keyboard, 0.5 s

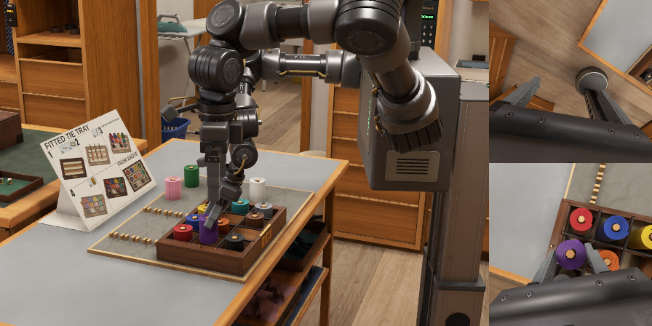R -94 763 1694, -45 89 -5, -10 0 100, 53. L -48 450 1161, 0 100 0, 6 0 100, 110. Base. Camera 894, 0 34 94, 100 0 0

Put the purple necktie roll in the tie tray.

R> f40 x9
